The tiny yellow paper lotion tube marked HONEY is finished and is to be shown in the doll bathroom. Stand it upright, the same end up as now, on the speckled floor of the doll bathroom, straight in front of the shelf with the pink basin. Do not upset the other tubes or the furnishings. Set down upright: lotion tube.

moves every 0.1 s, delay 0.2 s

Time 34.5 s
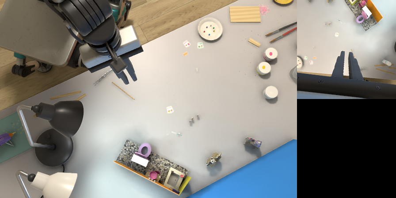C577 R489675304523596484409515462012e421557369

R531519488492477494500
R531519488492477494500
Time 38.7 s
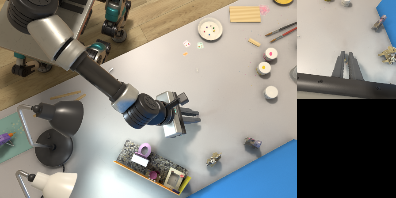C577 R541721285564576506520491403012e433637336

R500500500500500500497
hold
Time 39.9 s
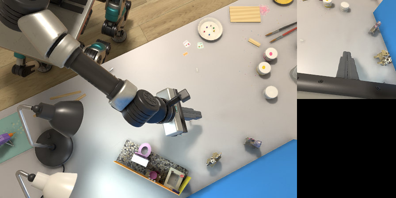C577 R541712285564576506520491403000e431630334

hold
R500500498500502500500
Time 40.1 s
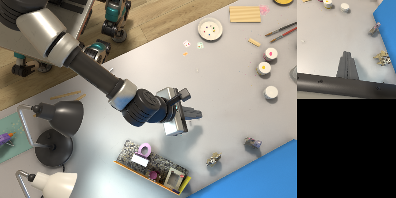C577 R541711286564576506520491403000e430629334

R499500496500504500500
R498500492501508500500
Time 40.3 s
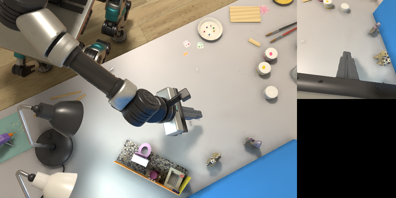C577 R541711286564576506520491402000e430629334

R496500488501512499500
R495500483501518499500
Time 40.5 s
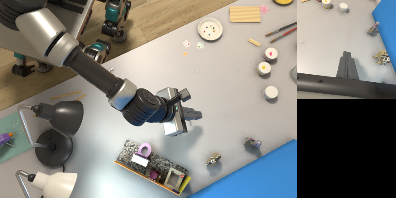C577 R541712285564576505518491402000e430629334

R493501480501521499500
R492500478501524499500
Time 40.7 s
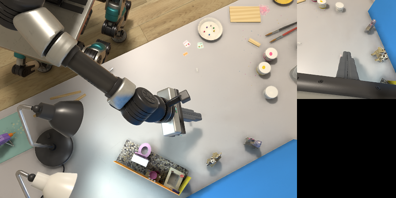C577 R540711283565576501511492401000e429628333

R492500477501525498500
R491500477500525498500
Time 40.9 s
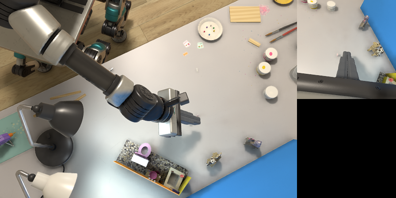C577 R539712280565576493499492400000e428624333

R491501477501525499500
R490501477501525499500
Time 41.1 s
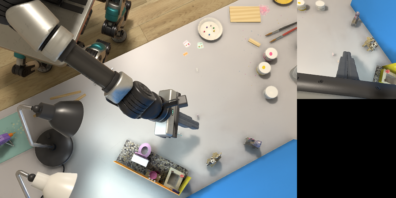C577 R538712276564575485484493401000e428621333

R491500477501525499500
R490500477501525499500
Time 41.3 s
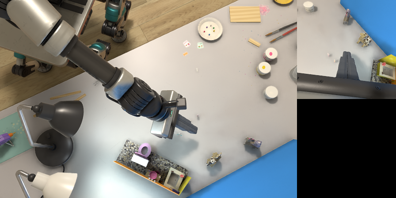C577 R536712272562575476471494405000e429617334

R490500476501525499500
R489500477501525499500
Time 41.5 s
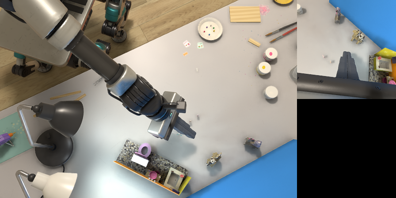C577 R535712269559575468458495409000e433613337

R490500477500525499500
R489500477500525499500
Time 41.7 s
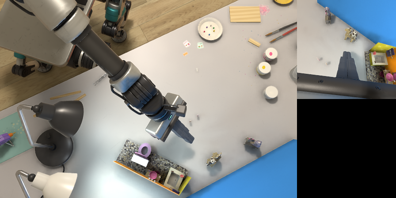C577 R533712265554575461446496416000e438611340

R489500477500525499500
R489499478501525499500
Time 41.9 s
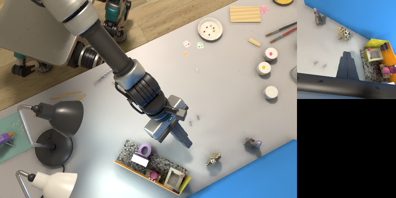C577 R531713261549575454435497424000e444610344

R489500479501526499500
R489500479501526499500
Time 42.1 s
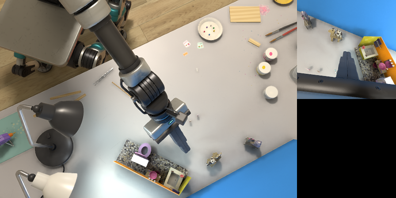C577 R529713257542574448425497434000e450611349

R488500480500525499500
R486501481500525499500
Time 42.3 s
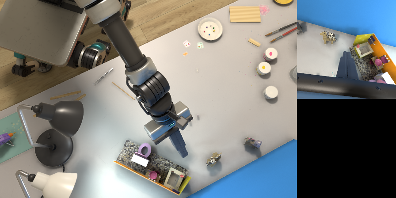C577 R527713254535575444416499446000e455613353

R483502484500524499500
R478504487500523499500
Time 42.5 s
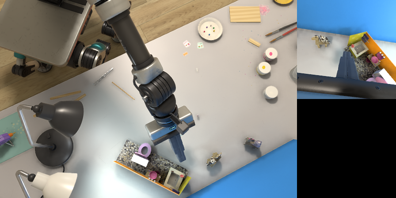C577 R525713250527575439409499458000e460618357

R472505490500522499500
R468506492500521499500
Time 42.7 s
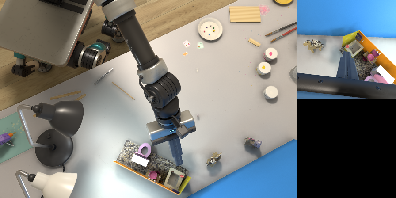C577 R523713248519575436404500471000e462624358

R466507494501520499500
R472510496501516499500
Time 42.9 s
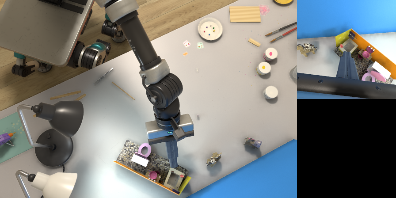C577 R518714246512575435402501483000e463627359

R479513498500511500500
R488513499500506500500
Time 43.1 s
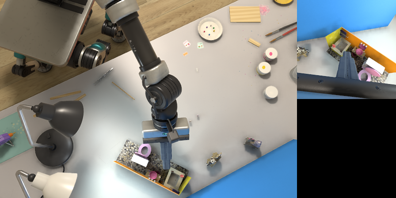C577 R513715245505575434400501494000e463629360

R494511499
hold
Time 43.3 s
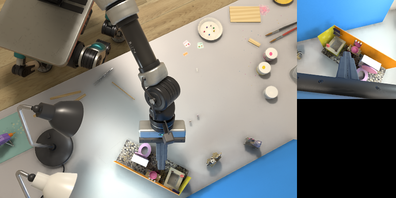C577 R510717245501575434400502500000e463631360

hold
hold
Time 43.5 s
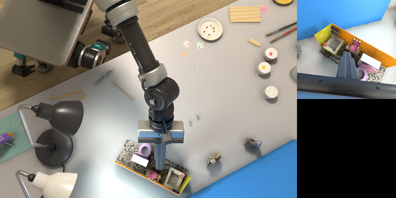C577 R509719244500575434400502501000e463633360

R500501500500500500511
hold
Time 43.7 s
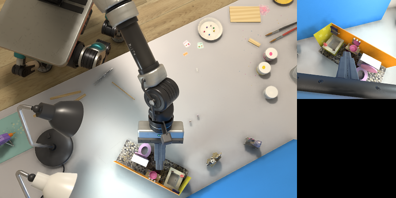C577 R509719244500575434400502501000e463633359

hold
hold
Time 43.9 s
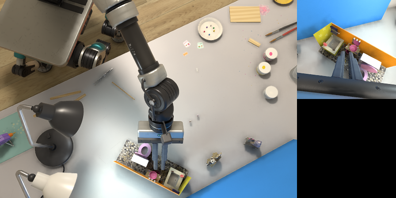C577 R509719244500575434400502501011e463633359

hold
R500496501
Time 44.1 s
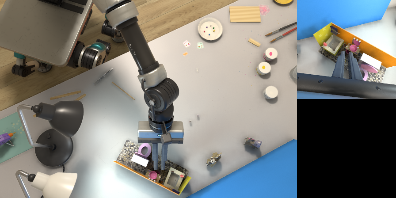C577 R509719244500575434400502501011e463633359

R500490503
R501480510
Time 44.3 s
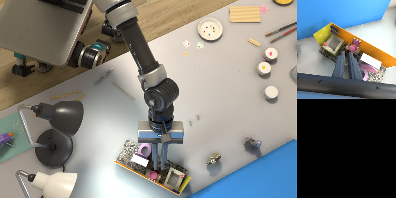C577 R509719244500575434400502501011e463633359

R501472518
R500466531
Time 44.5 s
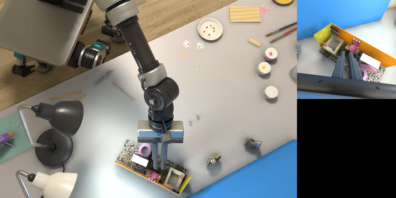C577 R509718245500575434400502501011e463632360

R500463541500500500540
R500466545500500500540
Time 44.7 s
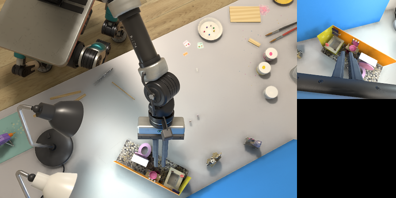C577 R509713248501575434400502501011e465627363

R499471542500501500539
R499479532
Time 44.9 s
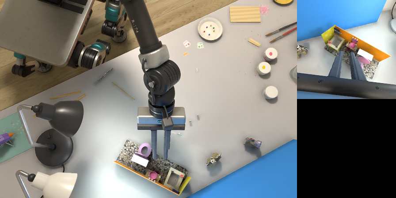C577 R509707255501575434400502501032e469617369

R499485522
R499492512501500501500
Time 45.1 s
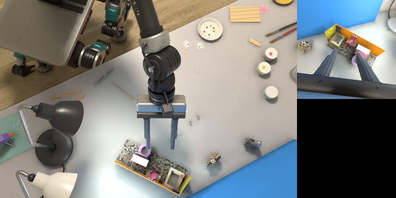C577 R509702261501575434400502501060e471609376

hold
R500499502
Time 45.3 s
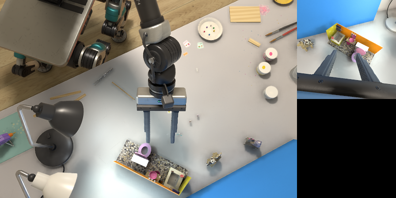C577 R509700265501575434400502501060e472605380

hold
hold
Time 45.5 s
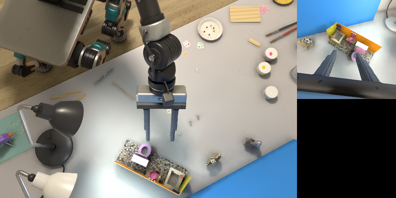C577 R508700266501575434400502501060e472604381

hold
hold
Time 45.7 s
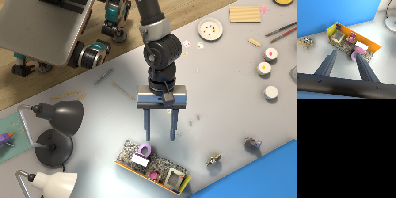C577 R508700266500575434400501501060e472604381

hold
hold
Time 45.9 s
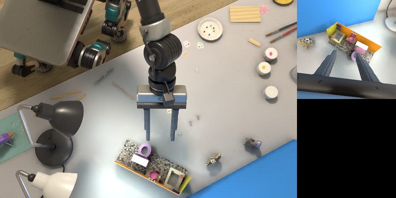C577 R509699266500575434400501501060e472604381

hold
hold
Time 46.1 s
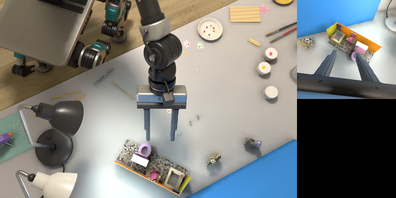C577 R509699266500575434400501501060e472604381

hold
hold
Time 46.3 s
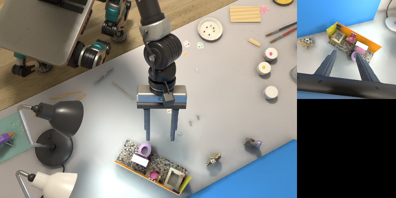C577 R509699266500575434400501501060e472604381

done
